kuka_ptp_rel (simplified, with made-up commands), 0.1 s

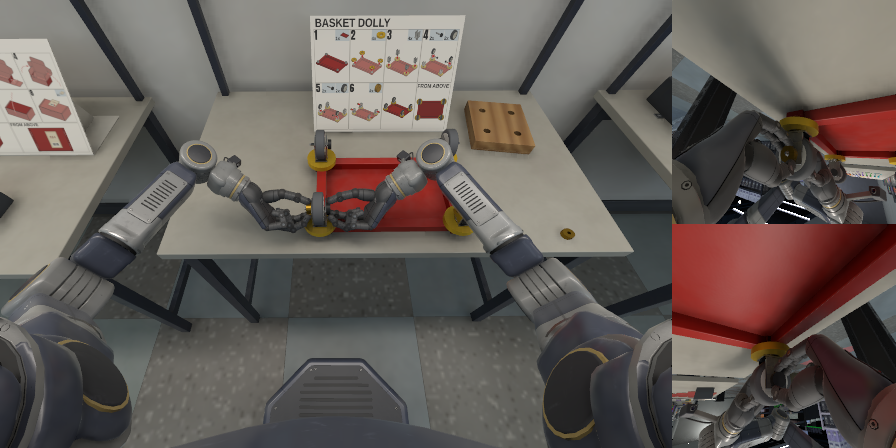R joints 33 47 -65 71 98 -87 128, 473 6 84, -3 100 -1, -43 -2 -90, 22, tips 15 26 124, 25 61 128, 6 64 125, -10 40 66, -21 39 59. L joints 47 55 -79 71 111 -87 125, 472 69 85, 3 -100 -1, 49 1 87, 18, tips 15 -29 124, 24 -62 125, 6 -62 124, -10 -40 63, -21 -39 57. Torso joints 550. Base. Head 0 57. Camera 103 0 597, 54 0 -84, 0 -100 0

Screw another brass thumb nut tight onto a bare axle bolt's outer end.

R: PTP_REL {A1 0.03, A2 -0.02, A3 -0.01, A4 0.06, A5 -0.01, A6 0.00, A7 0.02}
R: GRIP(2.6)
R: SET_thumb({thumb_x 1.4, thumb_y 9.9, thumb_z -4.7})
R: SET_index({index_x -1.0, index_y -5.0, index_z -2.5})
R: SET_middle({middle_x -0.5, middle_y -4.7, middle_z -2.4})
R: SET_ring({ring_x 0.0, ring_y -0.5, ring_z -1.0})
R: SET_little({little_x 0.0, little_y 0.0, little_z -1.0})
L: PTP_REL {A1 0.03, A2 -0.01, A3 -0.01, A4 0.06, A5 -0.01, A6 0.01, A7 0.02}
L: GRIP(3.1)
L: SET_little({little_x -0.4, little_y 0.0, little_z -1.2})
